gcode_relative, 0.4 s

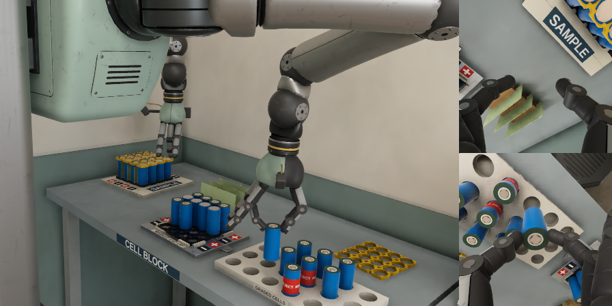R 359 -205 145, -3 3 -100, -64 76 4, 25, tips 0 -22 144, 23 86 142, 0 20 146, -23 85 143. L 579 345 153, 0 0 -100, 77 64 0, 46, tips 0 33 144, 23 -103 129, 0 -31 146, -23 -102 129. Base. Camera -371 -715 511, 73 64 -25, 67 -74 5

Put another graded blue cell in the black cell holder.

T1 G91 G1 X10.3 Y68.2 Z31.7 A1.8 B-2.2 C-0.9 S9.8
T2 G91 G1 X-0.1 Y-0.3 Z0.2 A0.0 B0.0 C0.0 S46.5
